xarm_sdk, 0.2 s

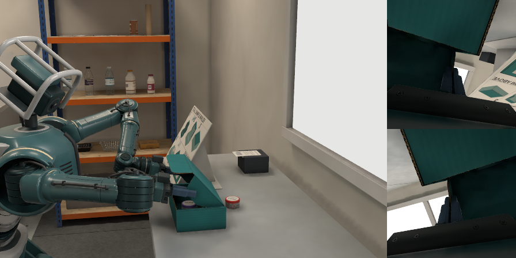R 503 -94 921, 98 -7 -21, 8 99 7, 2. L 499 110 922, 97 6 -23, -8 99 -7, 2. Base. Camera 314 -1360 1414, 15 96 -22, 99 -16 -1
right.set_servo_cartesian([503.5, -93.7, 920.9, 161.5, 77.1, 157.1])
right.set_gripper_position(16)
left.set_servo_cartesian([499.2, 109.6, 921.5, -163.8, 76.3, -159.8])
left.set_gripper_position(16)
base.move(0.0, 0.0, 0.0)

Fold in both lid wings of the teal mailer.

right.set_servo_cartesian([501.7, -92.0, 914.2, 165.2, 75.8, 161.4])
right.set_gripper_position(3)
left.set_servo_cartesian([498.5, 107.5, 918.6, -168.2, 75.6, -165.2])
left.set_gripper_position(3)
base.move(0.2, -0.2, 0.0)
